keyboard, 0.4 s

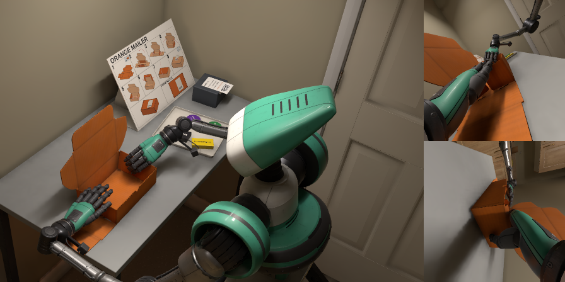R -107 1324 1424, -63 77 11, -36 -16 -92, 15, tips 16 45 123, 21 76 125, 4 74 125, -12 74 121, -28 82 110. L -205 1356 1196, 34 78 52, -32 62 -71, 28, tips 50 -106 74, 27 -143 97, 4 -153 102, -18 -145 98, -40 -122 85. Base. Camera 2158, 8 64 77, 99 -12 0

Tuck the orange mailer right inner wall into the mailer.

R> d3 f10 s1 k4 l10 x14 thumb 0 2 0 index 0 -4 -1 middle 0 -3 -1 ring 0 -3 -1 L> little 0 1 1
